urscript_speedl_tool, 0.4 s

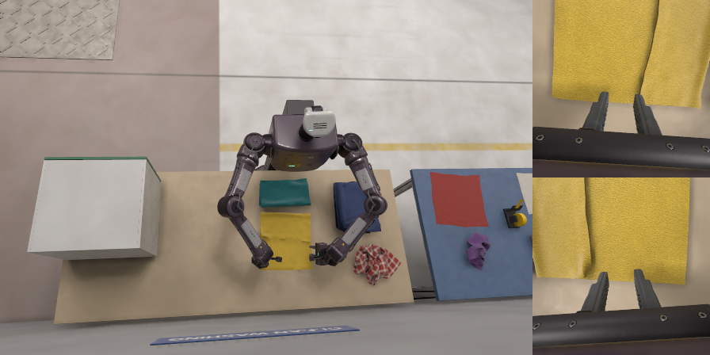R 184 1782 200, 22 93 28, 4 28 -96, 33. L 439 1781 211, -29 92 26, -4 -28 96, 33. Base. Camera 2686, 10 94 33, 99 -10 0

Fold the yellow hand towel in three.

speedl(in_tool([-0.009, 0.124, 0.000, -0.33, -0.16, -0.05]), a=5) # right
rq_move(171) # right
speedl(in_tool([0.016, -0.124, 0.007, 0.32, -0.24, 0.10]), a=5) # left
rq_move(170) # left
set_base([0.000, 0.000, 0.000])
